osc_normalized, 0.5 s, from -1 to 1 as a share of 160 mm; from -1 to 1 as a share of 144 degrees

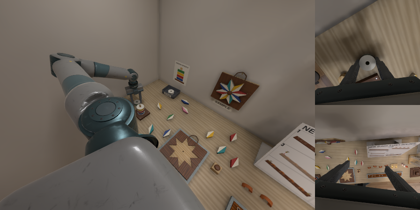R 723 -39 527, 0 0 -100, 0 -100 0, 128. L 264 713 20, 0 0 -100, 99 -10 0, 55. Base. Head 60 46. Camera 95 73 657, 35 59 -73, 86 -50 0

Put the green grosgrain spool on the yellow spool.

[0.000, 0.000, 0.000, 0.000, 0.000, 0.000, -1.00, -0.004, -0.016, 0.544, 0.000, 0.001, 0.015, 0.18, 0.000, 0.000, 0.000, 0.000, 0.000]
